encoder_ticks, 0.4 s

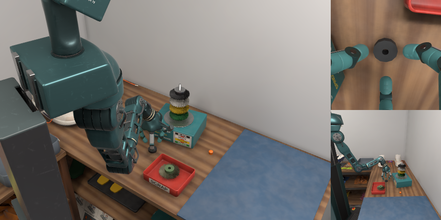R joints -46 17 89 -31 -81 -130, 426 278 834, 0 0 -100, -99 11 0, 52, tips 0 -34 152, 29 17 153, -30 17 153. Torso joints 704. Base. Camera -193 -639 1839, 48 64 -60, 80 -60 0
1525,2246,3062,1696,1128,572,52,0,-34,152,29,17,153,-30,17,153,704,0,0,2048

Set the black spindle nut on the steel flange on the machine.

1526,2241,3002,1689,1184,606,52,0,-34,153,29,17,153,-29,18,153,704,0,0,2048
